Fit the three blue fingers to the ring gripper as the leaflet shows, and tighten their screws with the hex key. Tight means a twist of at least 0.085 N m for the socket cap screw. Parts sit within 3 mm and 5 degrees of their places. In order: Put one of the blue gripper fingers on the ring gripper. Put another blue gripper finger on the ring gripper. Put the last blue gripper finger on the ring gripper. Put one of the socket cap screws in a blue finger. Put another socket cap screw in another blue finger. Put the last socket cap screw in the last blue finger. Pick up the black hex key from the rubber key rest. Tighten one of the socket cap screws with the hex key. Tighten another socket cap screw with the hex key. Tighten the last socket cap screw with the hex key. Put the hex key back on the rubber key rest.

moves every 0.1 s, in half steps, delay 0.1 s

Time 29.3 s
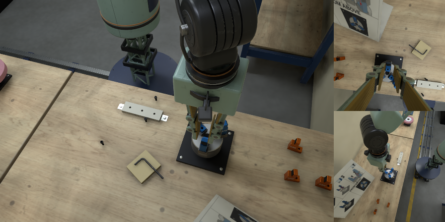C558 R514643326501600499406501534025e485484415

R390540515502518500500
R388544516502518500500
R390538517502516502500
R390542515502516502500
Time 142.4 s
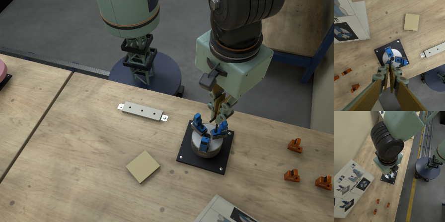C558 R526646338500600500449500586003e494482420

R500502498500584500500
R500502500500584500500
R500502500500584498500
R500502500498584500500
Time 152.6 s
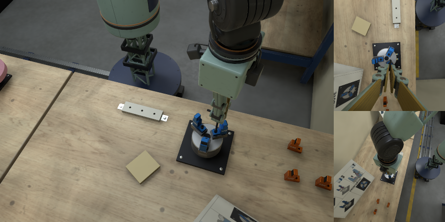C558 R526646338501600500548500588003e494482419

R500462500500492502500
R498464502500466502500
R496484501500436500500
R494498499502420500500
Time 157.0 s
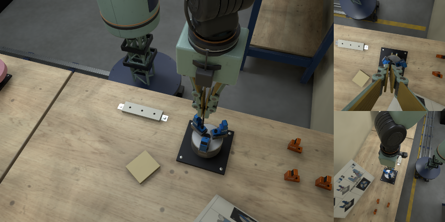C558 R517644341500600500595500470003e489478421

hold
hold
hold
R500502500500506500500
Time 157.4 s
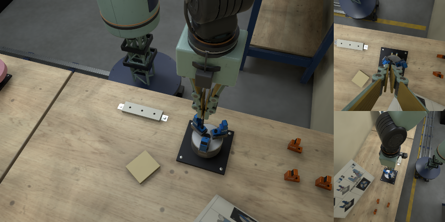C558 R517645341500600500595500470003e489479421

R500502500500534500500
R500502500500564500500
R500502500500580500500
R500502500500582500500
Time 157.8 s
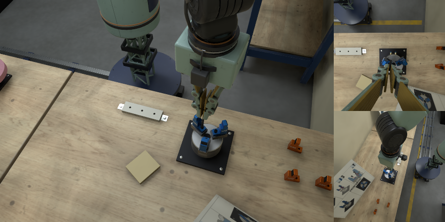C558 R517645341500600500581500442003e489479421

R500502500500582500500
R500502498500582498500
R500502498500584498500
R500502500500584498500
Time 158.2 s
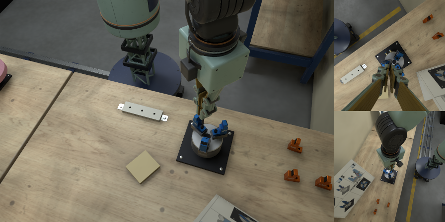C558 R517645341500600500534500406003e489479421

R502502500500584500500
R502502500500582500500
R502502498500582500500
R500502498498582498500
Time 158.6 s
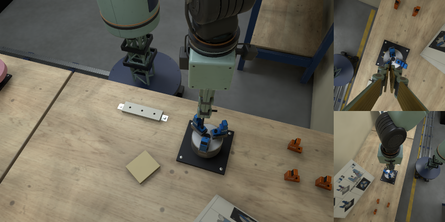C558 R517645341499600500475500403003e489479421

R500502500498582498500
R500502500498582498500
R500502498500584498500
R500502498500584500500
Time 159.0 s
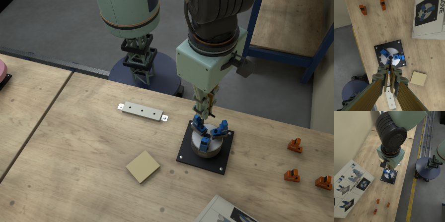C558 R517645341500600500424500435003e489479421

R500502498500582500500
R500502500498582500500
R500502500498582500500
R500502498498584500500
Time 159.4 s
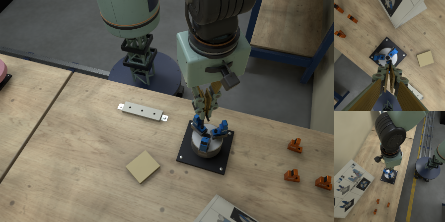C558 R517645341500600500401500490003e489479421

R500502498500582500500
R500502498500582498500
R500502498498582500500
R500502500498584500500
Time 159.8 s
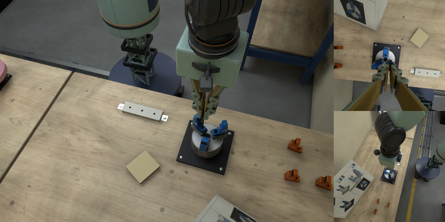C558 R517645341500600501412500548003e489479421

R500502500500582500500
R500502500500582500500
R500502500500582500500
R500502500498584500500
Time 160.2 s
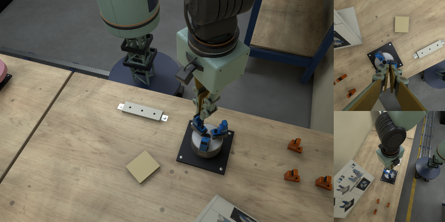C558 R517645341500600500455500590003e489479421

R500502500500582498500
R500502498500582498500
R500502498500582498500
R500502500500584500500
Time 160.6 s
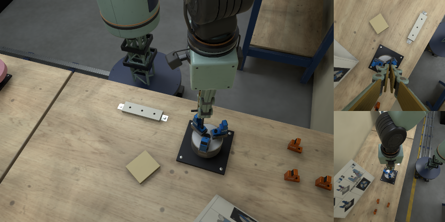C558 R517645341500600500514500599003e489479421

R500502500498584500500
R502502500498584500500
R502502498500582500500
R500502498500576500500
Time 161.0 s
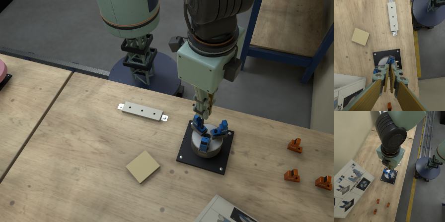C558 R517645341500600500568500573003e489479421

R500502498498548498500
R500502500498518498500
hold
R500502498500500500500
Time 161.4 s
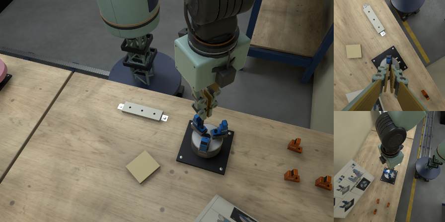C558 R517645341500600500587500550003e489479421

hold
hold
R500494500
R500490500498494500500
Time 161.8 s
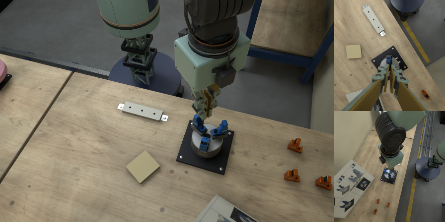C558 R517645341500600500587500550003e489479421

R500488500498464500500
R500496500500434500500
R500500500502418500500
R500500500502416500500
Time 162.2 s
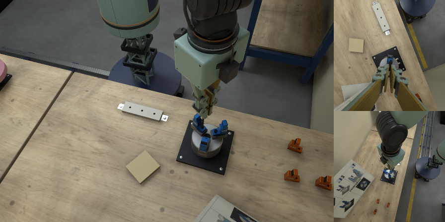C558 R517644341500600500567500575003e488478422

R500500500500416500500
R500500500500414500500
R500500500500414500500
R500500500500414500500
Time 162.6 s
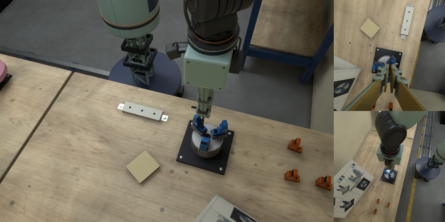C558 R517644341500600500510500599003e488478422

R500500500500416500500
R500500500500416500500
R500500500500416500500
R500500500500414500500
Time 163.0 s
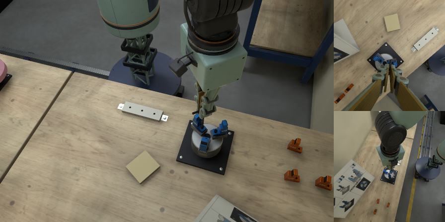C558 R517644341500600500451500587003e488478422

R500500500500414500500
R500500500500416500500
R500500500500416500500
R500500500500416500500
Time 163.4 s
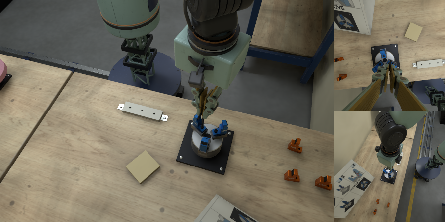C558 R517644341500600500409500542003e488478422

R500500500500414500500
R500500500500414500500
R500500500500416500500
R500500500500416500500
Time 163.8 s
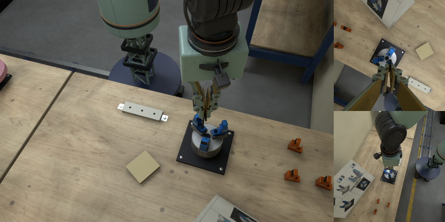C558 R517644341500600500402500481003e488478422

R500500500500416500500
R500500500500414500500
R500500500500414500500
R500500500500414500500
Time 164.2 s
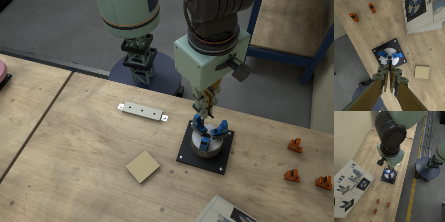C558 R517644341500600500431500427003e488478422

R500500500500416500500
R500500500500416500500
R500500500500414500500
R500500500500414500500
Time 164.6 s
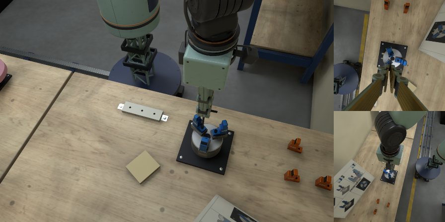C558 R517644341500600500487500401003e488478422

R500500500500416500500
R500500500500416500500
R500500500500414500500
R500500500500414500500
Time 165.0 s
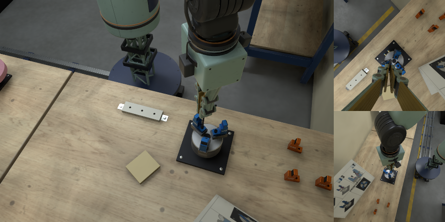C558 R517644341500600500554501416003e489478422

R500500500498416500500
R500500500500420500500
R500498500500450500500
R500500500500480500500
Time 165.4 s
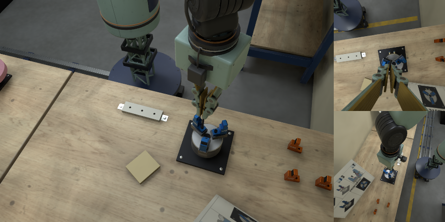C558 R517644341500600500588500453003e489478422

R500500500
hold
hold
R500504500
R500508500
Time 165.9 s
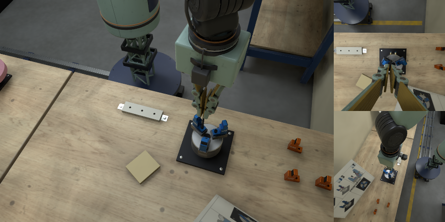C558 R517644341500600500590500456003e489478422

R500510500
R500508500
R500504500500506500500
R500502500500518500500
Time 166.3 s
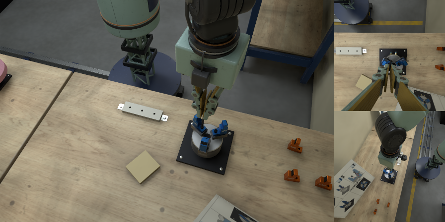C558 R517645341500600500589500455003e489479421

R500502500500544498500
R500502500498570498500
R500502500500582500500
R500502500500586500500
